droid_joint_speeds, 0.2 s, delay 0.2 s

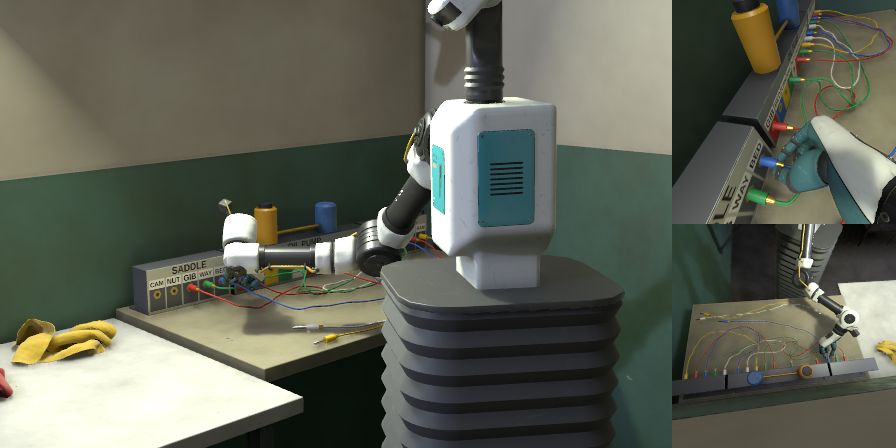R joints 15 37 73 -11 -86 156, 418 -657 871, 52 -48 -71, -80 -56 -21, 0, tips 15 36 125, 16 57 126, 7 44 74, -10 40 66, -21 39 60. Torso joints 360. Base. Camera 446 1514 1442, -13 -97 -20, -99 13 -1

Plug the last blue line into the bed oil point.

[0.00, 0.00, 0.02, -0.01, -0.01, 0.00, 0.88, -0.002, -0.045, -0.004, -0.006, 0.046, -0.001, 0.000, 0.000, 0.000, 0.000, 0.000, 0.000, 0.000, 0.000, 0.000, 0.000, 0.000, 0.000, 0.00]
